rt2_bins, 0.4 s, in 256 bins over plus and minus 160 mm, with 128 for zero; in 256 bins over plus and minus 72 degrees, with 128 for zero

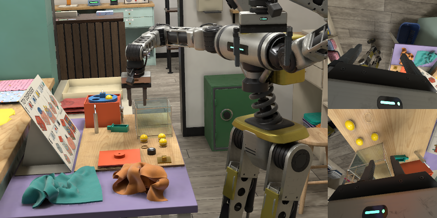R 330 -350 166, -10 -21 -97, 89 -45 1, 45. L 339 421 444, 0 0 -100, 84 -54 0, 110. Base. Camera 1163 1462 697, -45 -85 -27, -88 47 -4

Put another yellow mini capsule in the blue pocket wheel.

0 126 151 73 127 129 127 151 128 128 128 128 128 128 0 128 128 128
